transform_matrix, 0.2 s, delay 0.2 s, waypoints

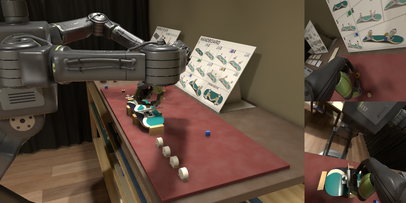R 405 -50 80, -1 -1 -100, -89 46 1, 6, tips 17 32 106, 18 63 107, 7 44 68, -9 40 61, -21 39 55. L 584 251 33, 0 -1 -100, -76 -65 0, 16, tips 17 -25 106, 17 -69 108, 6 -43 74, -10 -40 66, -21 -39 60. Base. Camera 136 -851 425, 31 88 -36, 94 -34 -1
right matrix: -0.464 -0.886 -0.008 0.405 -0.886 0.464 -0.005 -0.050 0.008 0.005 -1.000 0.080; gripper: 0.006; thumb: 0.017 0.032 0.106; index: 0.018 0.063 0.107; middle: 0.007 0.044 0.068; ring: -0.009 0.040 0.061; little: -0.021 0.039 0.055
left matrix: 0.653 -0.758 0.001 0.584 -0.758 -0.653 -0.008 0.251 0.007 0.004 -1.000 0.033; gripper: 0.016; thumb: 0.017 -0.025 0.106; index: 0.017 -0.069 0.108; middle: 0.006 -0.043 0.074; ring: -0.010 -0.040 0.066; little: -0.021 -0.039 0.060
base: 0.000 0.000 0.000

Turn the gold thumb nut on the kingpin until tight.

right matrix: -0.756 -0.654 -0.003 0.405 -0.654 0.756 -0.007 -0.051 0.007 -0.003 -1.000 0.078; gripper: 0.000; thumb: 0.018 0.038 0.104; index: 0.019 0.057 0.105; middle: 0.007 0.044 0.065; ring: -0.009 0.040 0.059; little: -0.021 0.040 0.053
left matrix: 0.653 -0.758 0.001 0.584 -0.758 -0.653 -0.006 0.251 0.005 0.003 -1.000 0.033; index: 0.016 -0.069 0.108
